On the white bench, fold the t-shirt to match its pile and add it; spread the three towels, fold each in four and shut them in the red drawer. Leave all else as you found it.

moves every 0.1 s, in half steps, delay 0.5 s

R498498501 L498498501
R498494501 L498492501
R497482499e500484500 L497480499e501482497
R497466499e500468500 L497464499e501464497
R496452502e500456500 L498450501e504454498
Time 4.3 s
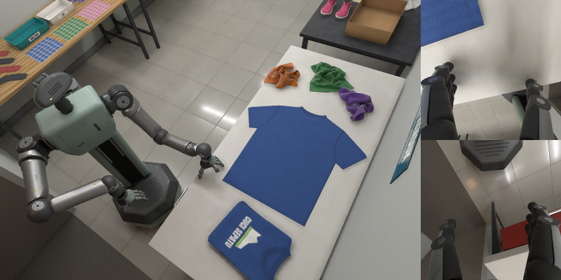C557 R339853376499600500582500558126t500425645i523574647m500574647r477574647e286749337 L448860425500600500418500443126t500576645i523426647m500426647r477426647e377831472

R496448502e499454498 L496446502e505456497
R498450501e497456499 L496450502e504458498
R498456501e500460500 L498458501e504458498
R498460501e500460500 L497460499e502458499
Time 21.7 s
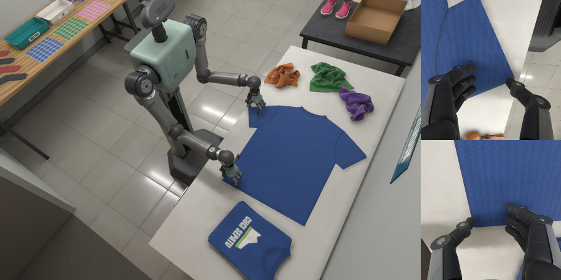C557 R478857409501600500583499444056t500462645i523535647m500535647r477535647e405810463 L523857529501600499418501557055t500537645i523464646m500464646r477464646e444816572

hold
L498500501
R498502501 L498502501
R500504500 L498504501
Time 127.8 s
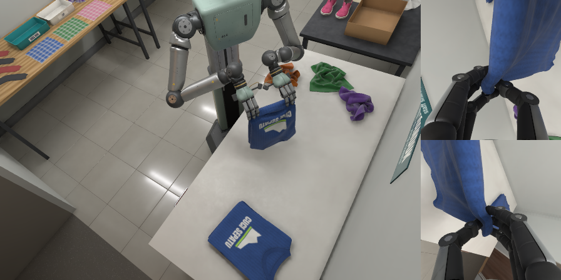C557 R512770450531569435525428435008t500478643i523499645m500505647r477499646e415763484 L561770467539559429480581556008t500513642i523497646m500488649r477511641e583781564

L501498503
hold
hold
hold
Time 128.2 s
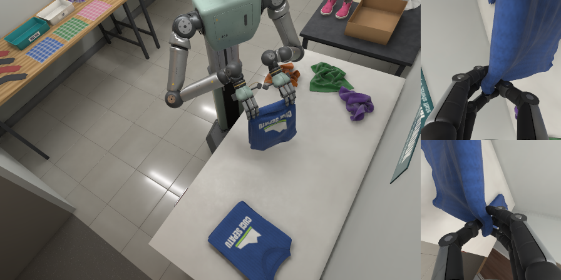C557 R512769450531569434524428435008t500478643i523499645m500505647r477499646e415762483 L561770467539559429480581556008t500513642i523497646m500488649r477511641e583781563

hold
hold
hold
hold
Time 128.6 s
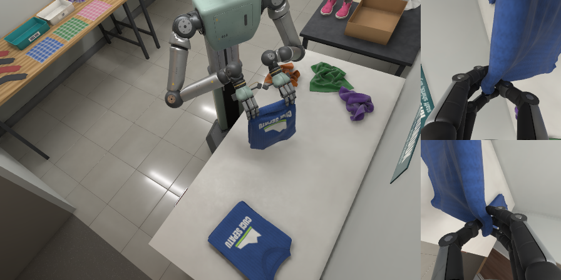C557 R512769449531569434524428435008t500478643i523499645m500505647r477499646e415762483 L561770467539558429480581555008t500513642i523497646m500488649r477511641e584781563

hold
hold
hold
hold
hold
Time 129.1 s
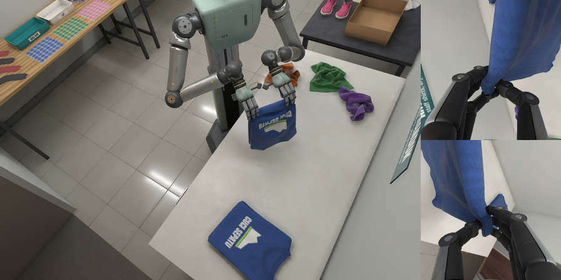C557 R512769450531569434524428435008t500478643i523499645m500505647r477499646e415762483 L561770467539558429481581555008t500513642i523497646m500488649r477511641e583781563

B501497501
B502493503
B504487505
B506481507
B509474510
B511469512
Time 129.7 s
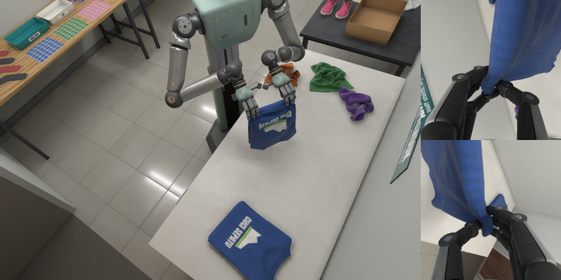C557 R512769449531569434524428435008t500478643i523499645m500505647r477499646e415762483 L561770467539558429480581555008t500513642i523497646m500488649r477511641e583781563

B512464514
B514459516
B515455518
B516452519
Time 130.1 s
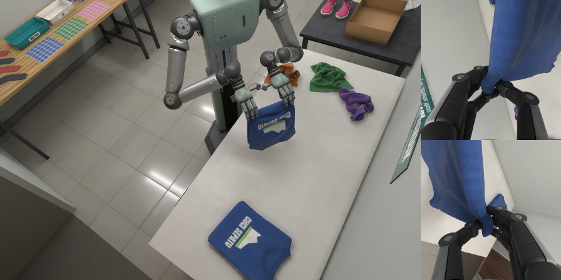C557 R509769446532569435526428436008t500478643i523499645m500505647r477499646e410762476 L558770465540558429479581555008t500513642i523497646m500488649r477511641e577781560

B518448521
B520444522
B521441523
B521438525
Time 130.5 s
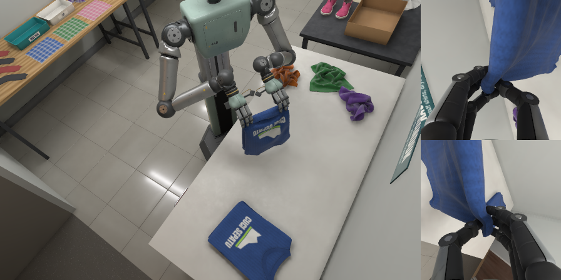C557 R501769435535569437529428437008t500478643i523499645m500505647r477499646e401762461 L548770455543558431477581554008t500513642i523497646m500488649r477511641e564781553

B523434527
Rt500521492 B523434526
B523432526
B524431527
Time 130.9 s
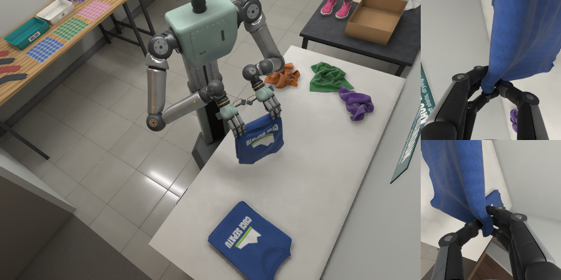C557 R490769419539569439533428439008t500478643i523499645m500505647r477499645e390762440 L536770443548558434473581552008t500513642i523497646m500488649r477511641e546781542

B524431528
Rm500485493 B525430528
B524431528
B523434526
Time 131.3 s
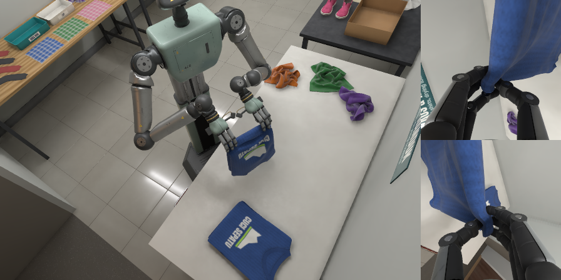C557 R479769400544569442538428442008t500479643i523499645m500505647r477499645e377762412 L523770428553558438469581550008t500513642i523497646m500488649r477511641e525781527

Ri500490495 B524432526
B523435526
B522438525
B520442523
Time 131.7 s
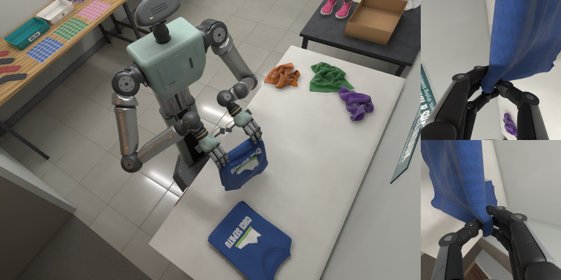C557 R471769382548569446542428445008t500479643i523499645m500505647r477499645e368762383 L513770413558558443465581548008t500513642i523497646m500488649r477511641e505781510

B519445521
B517448521
B516451520
B515457517
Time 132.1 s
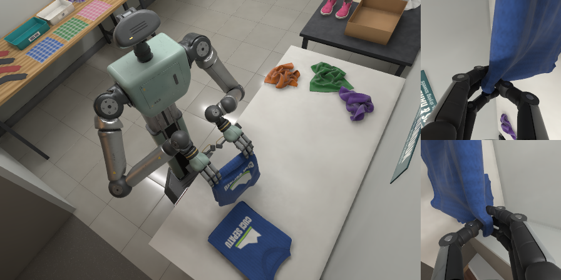C557 R462769359553569451546428449008t500479644i523499645m500505647r477499645e360762355 L501770394562558448461581544008t500514642i523497646m500488649r477511641e487781492

B514461515
B512466513
B510470512
B507477509
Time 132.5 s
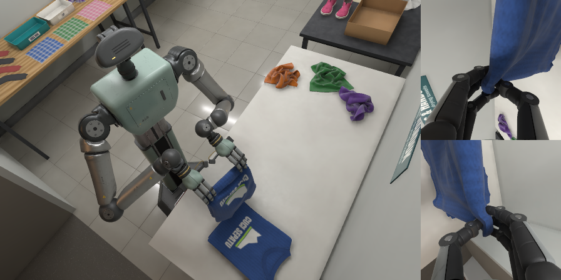C557 R458769343556569454550428452008t500479644i523499645m500505647r477499645e356762332 L495770380566558452459581542008t500514642i523497646m500488649r477511641e474781477

B505482507
B504488505
L500498506 B502493503
hold
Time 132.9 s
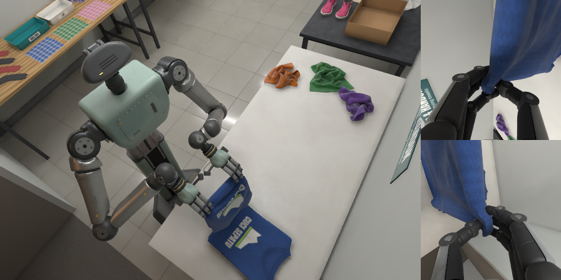C557 R455770331558569456551428454008t500479644i523499645m500505647r477499645e354762316 L490770370568558455457581540008t500514642i523497646m500488649r477511641e466781466

hold
hold
hold
hold
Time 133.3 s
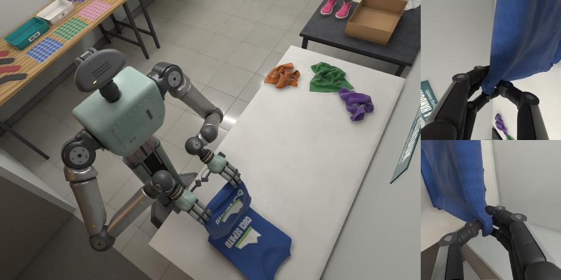C557 R454769328559569457552428455008t500479644i523499645m500505647r477499645e353762310 L489770366568558456456581539008t500514642i523497646m500488649r477511641e463781462

hold
hold
hold
hold
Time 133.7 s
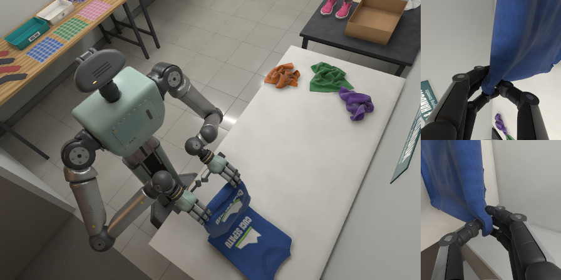C557 R454769328559569457552428455008t500479644i523499645m500505647r477499645e353762311 L489770367568558456456581539008t500514642i523497646m500488649r477511641e463781462

hold
hold
hold
hold
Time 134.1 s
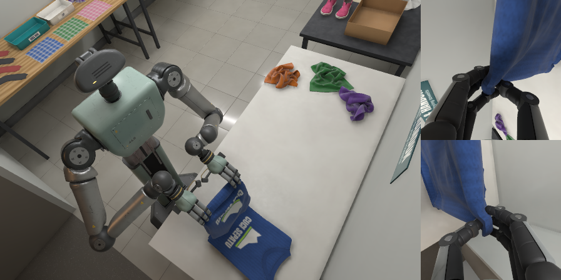C557 R454769328559569457552428455008t500479644i523499645m500505647r477499645e353762311 L489770366568558456456581539008t500514642i523497646m500488649r477511641e463781462

hold
hold
hold
hold
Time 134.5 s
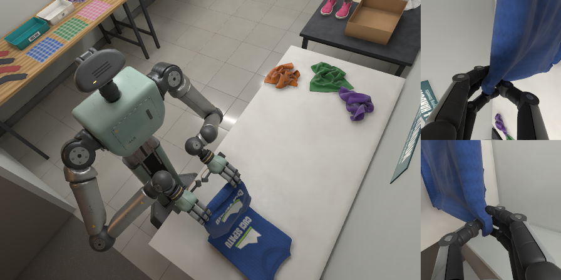C557 R454769328559569457552428455008t500479644i523499645m500505647r477499645e353762311 L489770367568558456456581539008t500514642i523497646m500488649r477511641e463781462

hold
hold
R500498500 L501498499
R504498496 L506498495
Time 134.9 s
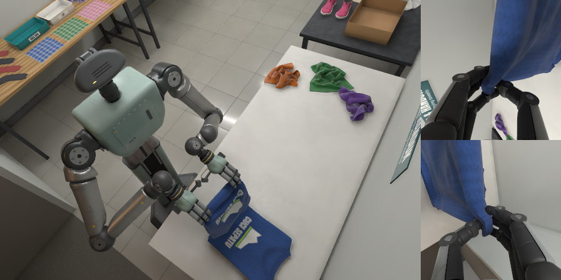C557 R454769328559569457552428455008t500479644i523499645m500505647r477499645e353762311 L489770367568558456456581539008t500514642i523497646m500488649r477511641e463781462

R512498489497502500500 L512496489
R519496483 L519496483497502500500
R527494476497502500500 L527496476
R534496472497502500500 L533496471497502500500
R540496464496502498500 L540494464497504500500
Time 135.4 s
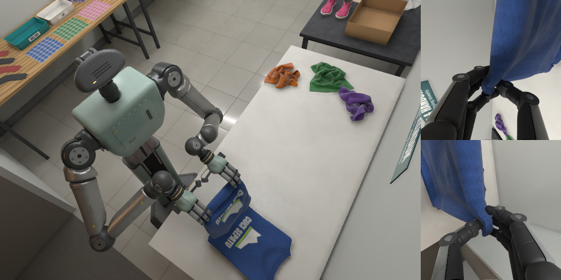C557 R455769327559569457552428455008t500479644i523499645m500505647r477499645e353763311 L490770366568558456456581539008t500514642i523497646m500488649r477511641e463781462

R544496459495504497500 L545496460496504498500
R548494455493504498500 L549496456494504500500
R555494451493504498500 L554496452494504500500
R558498448493506498500r500489495 L558496448496504501500
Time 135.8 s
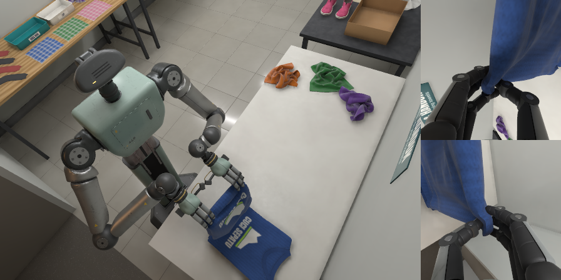C557 R460769323558568455551427455008t500479644i523499645m500505647r477499645e358765314 L494769361568558454457581539008t500514642i523497646m500488649r477511641e468778459

R560498447493506498500 L563496447496504501500
R562496443493504498500 L564498443494506500500e577396491
R563498442493504498500r500489494 L567498443494506500500e564404488
R566498442492506497500 L569498442493504498500e542424481
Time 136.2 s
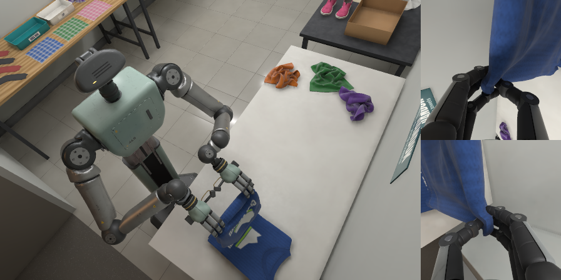C557 R473768311557565451549424457008t500479644i523499645m500505647r477499645e365769321 L506769350567555450459583537008t500514642i523497646m500488649r477511641e482767456

R567498440492506497500 L567498440493504498500e526446475
R563500442492504497500 L564500443495504497500e516460470
R562500443493502495500 L562500443493504495500e508470464
R560500447493502495500 L559502446493506495500e502476463
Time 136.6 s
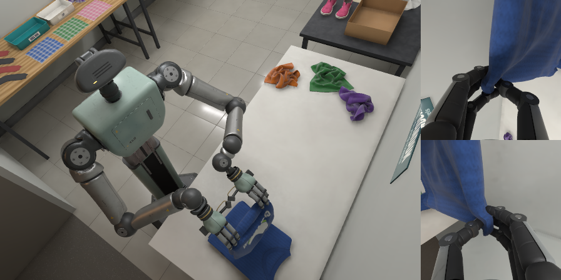C557 R485768300556563446547423458008t500479644i523499645m500505647r477499646e376771329 L519768339565554447460584536008t500514642i523497646m500488649r477511641e497748453

R555500451493504495500 L554502450495506497500e497482460
R551502455495504497500 L551502455495504497500e494486457
R548502458495502497500 L547502456495502497500e492490454
R539500463495502497500 L539502463495502497500e490492455
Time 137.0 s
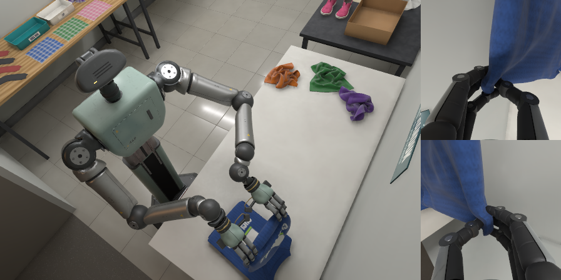C557 R500769287554559441545420461008t500479644i523499645m500505647r477499646e389767334 L534769326565551443462586534008t500514642i523497646m500488649r477511641e501738447

R533498468495502497500 L533502468
R527498473 L526502475496502498500
R520498480496502498500 L518500478
R512498487 L512500487499502499500
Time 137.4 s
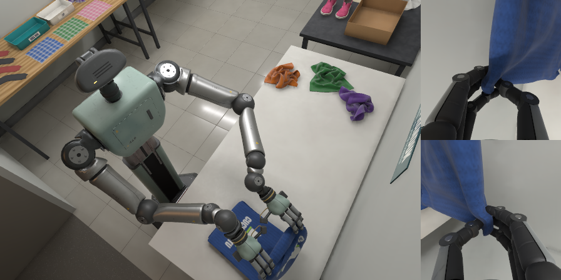C557 R514770275554556437542417463008t500479644i523499645m500505647r477499646e399759336 L548770314564547439465588531008t500514642i523497646m500488649r477511641e500735438

R505498493 L505498493
R500496497 L500498500
hold
hold
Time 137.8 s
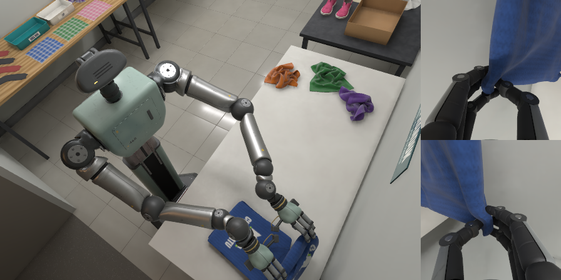C557 R520771269554554435540416464008t500479644i523499645m500505647r477499646e406752336 L555771308564545438466589529008t500514642i523497646m500488649r477511641e498734432

L496498501
hold
hold
R494498500
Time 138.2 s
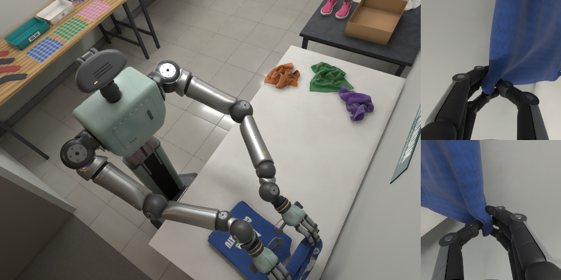C557 R522771268554553434540415465008t500479644i523499645m500505647r477499646e407750337 L557771306564544437467590530008t500514642i523497646m500488649r477511641e498734430

R493496501 L494498502
R493496501
hold
hold
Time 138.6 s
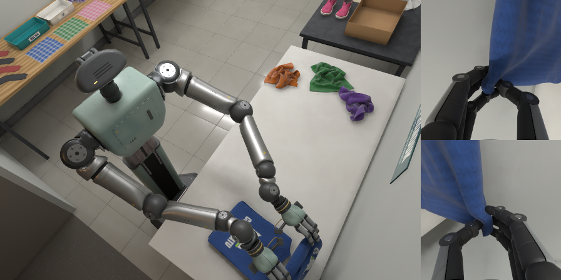C557 R522771268554553434540415465008t500479644i523499645m500505647r477499646e407750337 L556771306564544437467590530008t500514642i523497646m500488649r477511641e497734430

hold
hold
L496496501
hold
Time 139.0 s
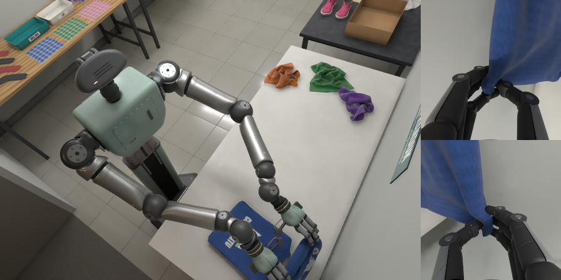C557 R522771267554553434540415465008t500479644i523499645m500505647r477499646e407751336 L556771306564544437467590529008t500514642i523497646m500488649r477511641e497734431

hold
hold
hold
hold
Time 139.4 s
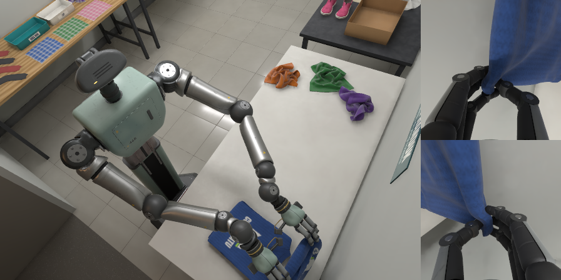C557 R522771267554553434540415465008t500479644i523499645m500505647r477499646e407751336 L556771306564544437467590530008t500514642i523497646m500488649r477511641e497734431

hold
R492510494 L493510495
R488526489 L489524491
R485534489501500501500 L486534491
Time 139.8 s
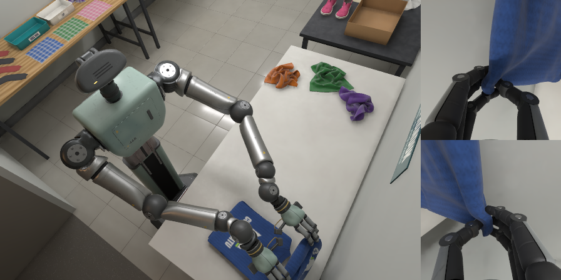C557 R522771268554553434540415465008t500479644i523499645m500505647r477499646e407751336 L556771306564544437467590530008t500514642i523497646m500488649r477511641e497734431

R486532491 L489532494
R488532495 L489532496501500501500
R487534501501500501500 L487532501
R483534507 L481532509500500503500e492510494
R477532513501500501500 L476534516e497510503
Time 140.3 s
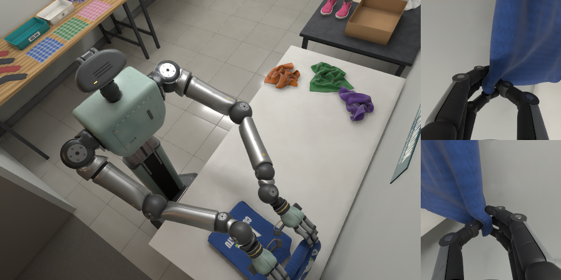C557 R521776266553553434540416464008t500479644i523499645m500505647r477499646e406752336 L555776304564544437467590530008t500513642i523497646m500488649r477511641e496736428

R472524517503498503500 L473524521503500503500e499512508
R468518521503498503500 L469518525e502514514
R464514526503498503500 L466512528503500503500
R461514532504498504500 L463514533504500504500
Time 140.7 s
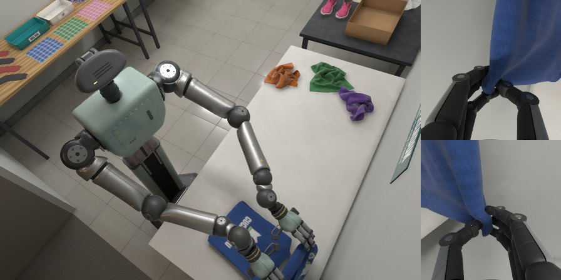C557 R518784265553555435541417463008t500479644i523499645m500505647r477499646e404755337 L552784304563546437465589530008t500514642i523497646m500488649r477511641e494738427

R461512532504500504500 L463510533504500504500
R461514532504500504500 L462516536504498504500
R463516530504498504500 L464518532505498506500
R463520530505498506500 L464522532505498506500
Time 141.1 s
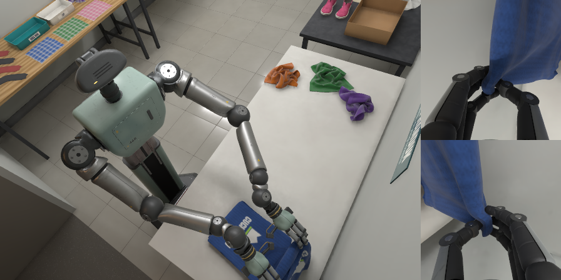C557 R513788269553557437543418462008t500479644i523499645m500505647r477499646e398762338 L547788308562548438464588532008t500514642i523497646m500488649r477511641e495741433

R464524529507500505500 L466520530505498506500e500508516
R466526530507500505500 L464526535507500505500
R466526530504498504500t500521491 L465526533507500505500
R466526530504498504500 L467528532505498506500
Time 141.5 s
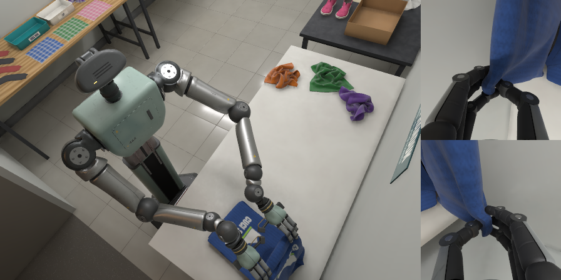C557 R505792277551561440546421460008t500479644i523499645m500505647r477499646e390769340 L539793316561553441460585535008t500514642i523497646m500488649r477511641e496744439

R466530530505500506500 L468528531505498506500
R467530529507500505500 L467530529505500506500
R469532528505498503500 L468532531505500506500
R467534529504498504500 L468532531504500504500e496510514
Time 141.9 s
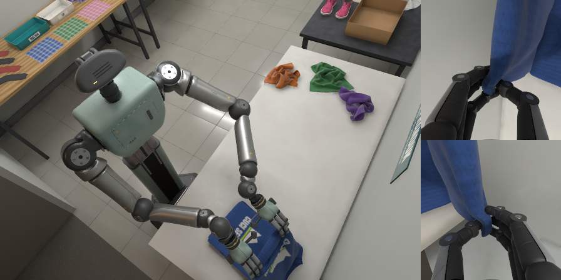C557 R498798283550565443549424457008t500479644i523499645m500505647r477498646e384774342 L532798322559557443457582538008t500514642i523497646m500488649r477511641e496747444

R467534529504498504500 L468534531504500504500e498508513
R469534528505498503500 L469534528505500506500
R469536528505498503500 L468534531505500506500
R469534528505498503500 L470532529505500506500
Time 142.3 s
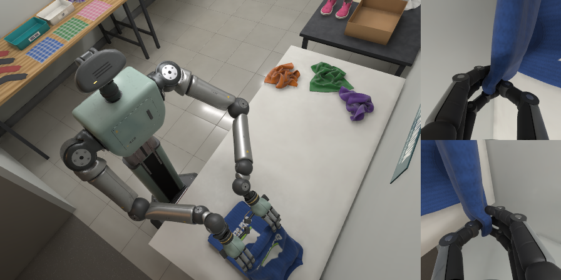C557 R492805290548569446552428454008t500479644i523499645m500505647r477498646e378778345 L526805328557562446453579541008t500514642i523497646m500488649r477512641e495750449

R469532528504500504500 L470534529505500506500
R469534528505500506500 L469534528505500506500
R470536526507498505500 L470534526505498506500
R470534526507498505500 L470534526505498506500
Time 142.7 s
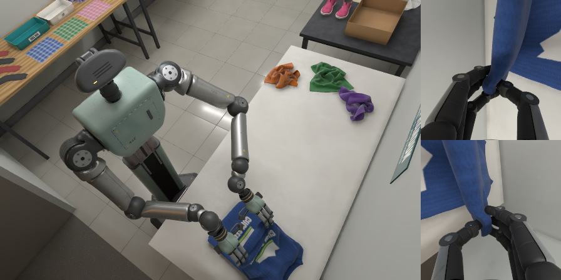C557 R484814296547573450555431452008t500479644i523499645m500505647r477498646e372782348 L518814336554566448450575544008t500514642i523497646m500489648r477512641e494753453

R470534526505498503500 L470532526505500506500e494508505
R472534525504498504500 L471534528505500506500
R472532525504498504500 L473532527507500505500
R473532527507500505500 L473532527507500505500
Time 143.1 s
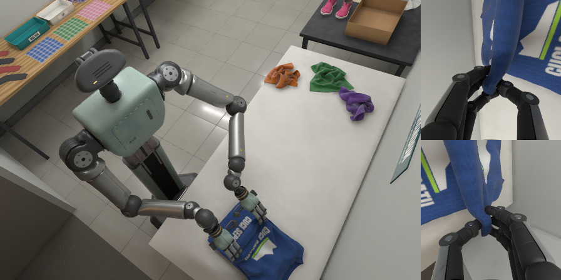C557 R478822303545576453557435449008t500479644i523499645m500505647r477498646e366785352 L512822342551571451447571547008t500514642i523497646m500489648r477512641e492756456

R472532525507500505500 L472530525505500506500
R472530525505498503500 L473530527505498506500
R473528524505498503500 L474526525504498504500
R473526524505498503500 L472528525505500503500
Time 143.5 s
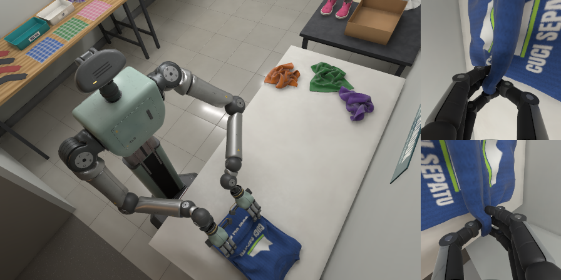C557 R472829308543579456560439448008t500479644i523499645m500505647r477498645e361787355 L506830347548575454444566549008t500514642i523497646m500489648r477512641e490758458

R475524523504498504500 L473526524505500503500
R475526523504500504500 L473524524504500504500e496506504
R475526523505500503500 L476524524504500504500e496504504
R475524523505498503500 L477522523505500503500
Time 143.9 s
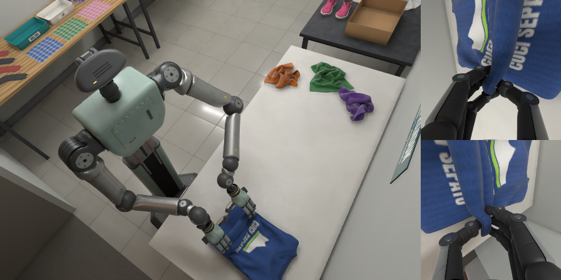C557 R466837314541582460562443445008t500479644i523498645m500504647r477498645e357789359 L501837352546578457441562551008t500514642i523497646m500489648r477512641e488761460

R476522521505498503500 L475522523505500503500
R476520521505498503500 L475522523504500504500
R476520521 L476522521504500504500
R479518519503500503500 L479518519
